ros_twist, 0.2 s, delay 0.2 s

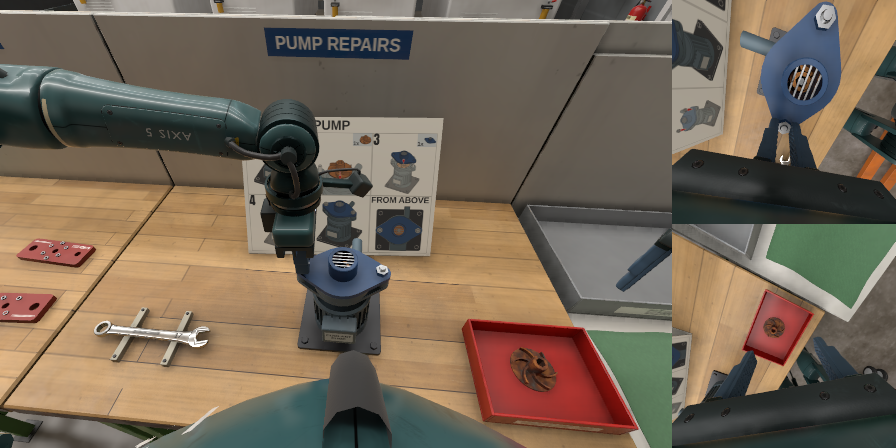R 295 -367 234, -1 0 -100, -80 -60 1, 80. L 391 70 170, -1 1 -100, -100 -6 1, 16. Base. Head 3 45. Camera 110 4 530, 71 4 -70, 5 -100 0

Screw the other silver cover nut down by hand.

right_twist: {linear: {x: 0.000, y: 0.000, z: 0.000}, angular: {x: 0.00, y: 0.00, z: 0.00}}
right_gripper: {position: 0.080}
left_twist: {linear: {x: -0.002, y: 0.002, z: 0.000}, angular: {x: 0.02, y: 0.00, z: -2.14}}
left_gripper: {position: 0.000}
cmd_vel: {linear: {x: 0.000, y: 0.000}, angular: {z: 0.00}}
head: {pan: 0.00, tilt: 0.00}
